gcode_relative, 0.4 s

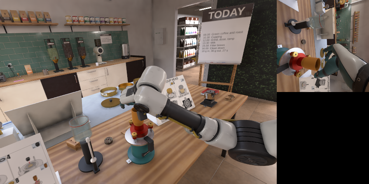R 525 -559 1106, -10 -62 -78, 98 -20 3, 67, tips 15 -4 125, 19 100 126, 5 56 105, -10 41 66, -22 40 59. Base. Camera 438 -60 1380, 11 -92 -37, -99 -9 -7

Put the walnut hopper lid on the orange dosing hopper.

G91 G1 X0.0 Y0.0 Z0.0 A0.0 B0.0 C0.0 S71.5
M100 (thumb) -0.5 -2.3 -0.2
M100 (index) -1.6 1.2 -1.1
M100 (middle) 0.1 -0.4 -9.0
